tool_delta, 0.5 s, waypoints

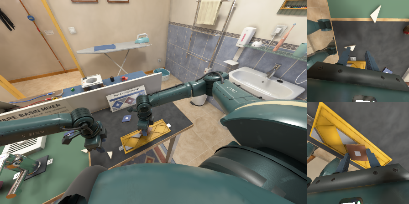R -41 516 313, 1 100 1, 20 -1 98, 50. L -247 495 214, 0 100 -1, -27 1 96, 45. Base. Camera 1407, 0 69 72, 100 0 0

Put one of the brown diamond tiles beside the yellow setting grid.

R503487506500500494494 L500500500
